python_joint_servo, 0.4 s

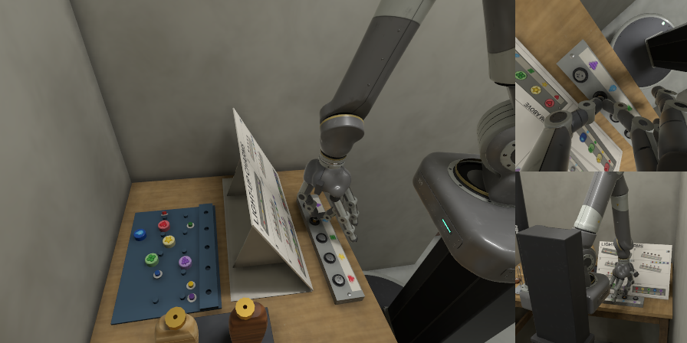R joints 25 23 12 144 -24 16 -150, 363 -73 883, 0 0 -100, -88 47 0, 0, tips 0 -10 176, 30 95 177, 0 10 178, -30 108 170. Torso joints 807. Base. Camera 522 451 1451, 2 -77 -64, -100 -5 4
arm.servo_j([0.436, 0.406, 0.206, 2.521, -0.422, 0.274, -2.619])
arm.gripper.move(0.000)
arm.move_thumb(0.000, -0.010, 0.176)
arm.move_index(0.030, 0.095, 0.177)
arm.move_middle(0.000, 0.010, 0.178)
arm.move_ring(-0.030, 0.108, 0.170)
torso.move(0.807)
base.move(0.000, 0.000, 0.000)

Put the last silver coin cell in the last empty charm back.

arm.servo_j([0.405, 0.437, 0.175, 2.518, -0.435, 0.237, -2.586])
arm.move_thumb(0.000, -0.011, 0.174)
arm.move_index(0.030, 0.109, 0.169)
arm.move_middle(0.000, 0.008, 0.176)
arm.move_ring(-0.030, 0.115, 0.165)
